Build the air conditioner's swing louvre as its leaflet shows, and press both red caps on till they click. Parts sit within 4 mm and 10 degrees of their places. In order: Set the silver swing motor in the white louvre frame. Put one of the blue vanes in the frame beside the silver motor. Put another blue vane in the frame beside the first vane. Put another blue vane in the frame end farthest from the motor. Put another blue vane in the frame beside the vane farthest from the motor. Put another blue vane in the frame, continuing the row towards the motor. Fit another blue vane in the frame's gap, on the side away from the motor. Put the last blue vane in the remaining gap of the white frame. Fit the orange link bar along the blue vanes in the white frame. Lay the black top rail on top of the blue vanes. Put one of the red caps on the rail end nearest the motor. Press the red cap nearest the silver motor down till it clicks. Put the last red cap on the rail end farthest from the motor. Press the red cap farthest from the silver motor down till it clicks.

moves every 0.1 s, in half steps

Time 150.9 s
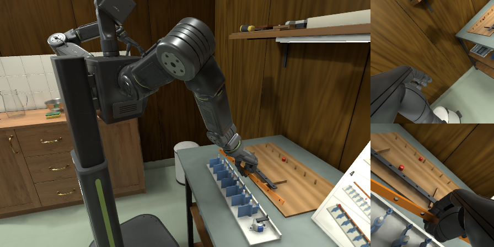C521 R547610405497600503598502518000t513536602i520543604m505544603r492536547l482535543e499507362 L426522573500600500401500484080t513510603i518411604m503410605r489410602l476412586e339502542

R585462588500506500500
R602482606500508500500
R594496599t499493502i500498501m500499502r500497509l501498507
R577500583502506499500i500502501e543594506
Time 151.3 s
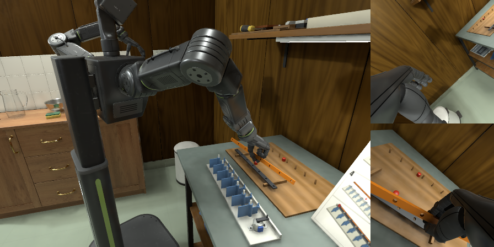C521 R563607421497600502599503515000t513533603i520543606m505543604r492534551l482533547e510512368 L426522573500600500401500484080t513510603i518411604m503410605r489410602l476412586e339501542

R563502567i500502500m500498502e518632487
R561504557501506497500t500503500i499497499m500500499r500500501e492706479
R563518556502508499500t501510498i499495498m500498498r500501498l500500499e479754499
R561536557t502513496i499494497m499496497r500500497l500500498e488740539
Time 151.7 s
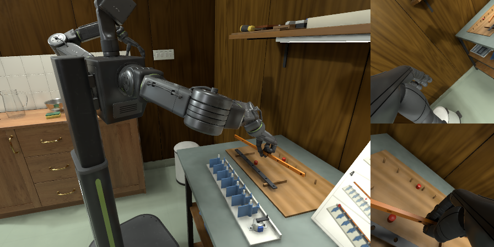C521 R574609431497600503599503511000t512532604i519540605m505542604r492534554l482533549e510541365 L426522573500600500401500484080t513510603i518411604m503410605r489410602l476412586e339502542

R545548552
R526548541t502511496r500500498l501500498
R510534522r500500498l501500498
Rt503511496r500500498
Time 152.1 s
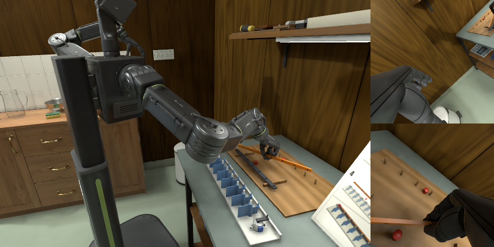C521 R578616437496600503599503510000t511533604i519539605m504541603r492534552l483533547e510563373 L426523573500600499401500484080t513510603i518411604m503410605r489410602l476412586e339502542

Rr500500498l500500498
hold
Rr500500498l500500498
hold
R498504501
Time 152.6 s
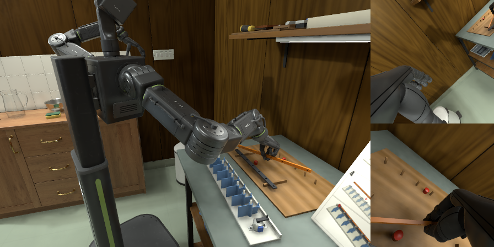C521 R578617437497600503599503510000t511533604i519539605m504541603r492533549l482533544e510564373 L426522573500600499401500484080t513510603i518411604m503410605r489410602l476412586e339502542

R498514501
R499522498t504511496r500501499l500501499
R499526498
R499526498
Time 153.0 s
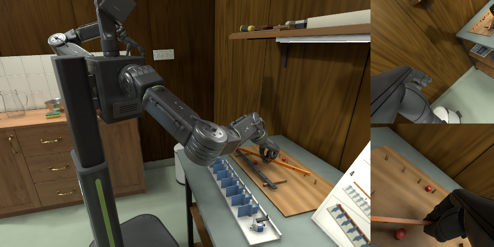C521 R578620437497600503599503510000t512533604i519539605m504541603r492534548l482534543e510565374 L426522573500600499401500484080t513510603i518411604m503410605r489410602l476412586e339502542

R497526499
R498522501r499501499l500501500
hold
R499504498499500498500
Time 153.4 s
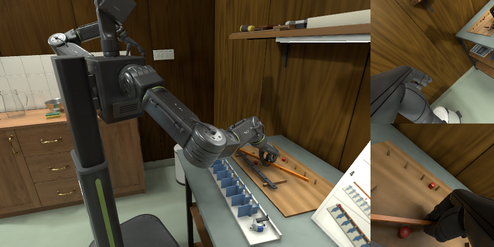C521 R578624437497600504599503510000t512533604i519539605m504541604r491535547l482535543e509568375 L426522573500600499401500484080t513510603i518411604m503410605r489410602l476412586e339502542

R499500498
hold
hold
Rt503508498i499497499m500498499r500501500
Rt501502500i500499500m500499500
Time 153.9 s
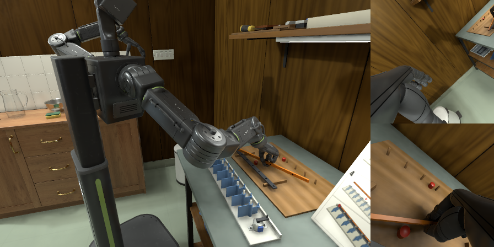C521 R579624437498600503599502510000t512533604i519539605m504541604r491535547l482535543e509568375 L426522573500600499401500484080t513510603i518411604m503410605r489410602l476412586e339502542

Rt500499500i500501500m500501500r500499500
Rt500499500i500501501m500502500r500499500
Rt500498500i500502501m500502500
Rt500498500i500503501m500503500
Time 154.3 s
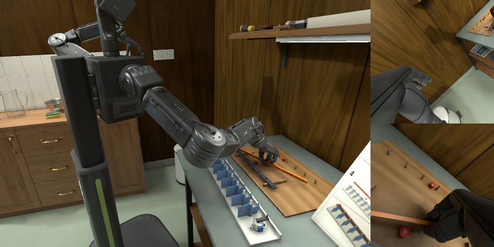C521 R579624437498600503599502510000t511531604i519541605m505543604r491535547l482535543e509568375 L426522573500600499401500484080t513510603i518411604m503410605r489410602l476412586e339502542

Rt500494500i500508501m500507501r500500501l500500501
Rt501488500i501516500m500513501r500500503
Rt501487500i500517500m500514501r500499503l500498504
Rr500499505l500499503
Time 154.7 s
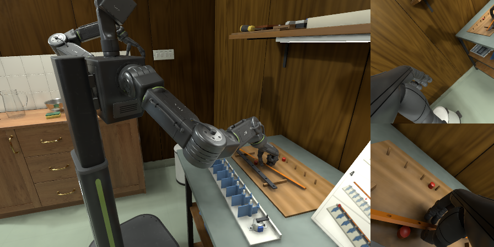C521 R579624437498600503599502510022t512520604i520554606m505555605r492534550l482534545e509568375 L426522573500600499401500484080t513510603i518411604m503410605r489410602l476412586e339502542

Rm501505500
Rt501500500i500502499r500500503l500500501
Rt500502500r500500502l500500501
Rt500502500m500501500l500500501
R497496499r500500501l501500501
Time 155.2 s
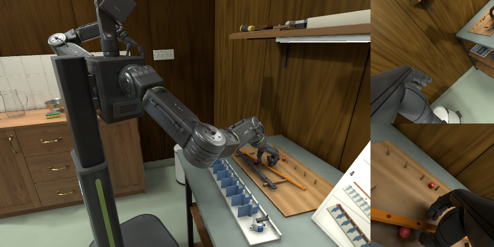C521 R579624437498600503599502510030t512518604i519560605m505560605r492533554l481534548e509568375 L426522573500600499401500484080t513510603i518411604m503410605r489410602l476412586e339502542

R499482498l501499502
R499468498l500500501
R500452500l500500501
R498450501l500500501
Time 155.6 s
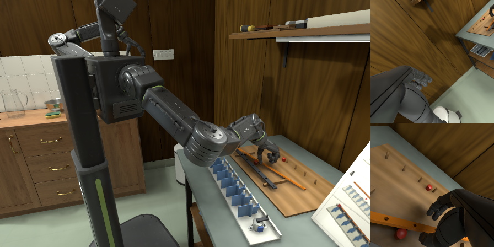C521 R579620437498600503599502510030t512518604i519560605m505561605r492533555l482533549e510566374 L426522573500600499401500484080t513510603i518411604m503410605r489410602l476412586e339502542

R498462501
R497480499
hold
hold
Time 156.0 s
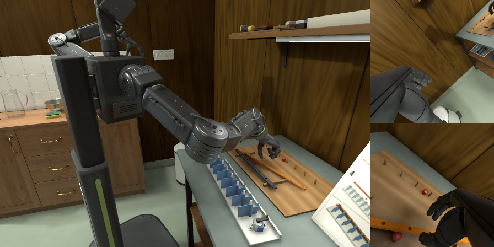C521 R578615437498600503599502510030t512518604i519560605m505561605r492533555l482533550e510563373 L426522573500600499401500484080t513510603i518411604m503410605r489410602l476412586e339502542

hold
R498492501499492498500t500502500i500498500m500498500
R499486503496484497500t500504500i500499500
R499482503496480495500t500501500
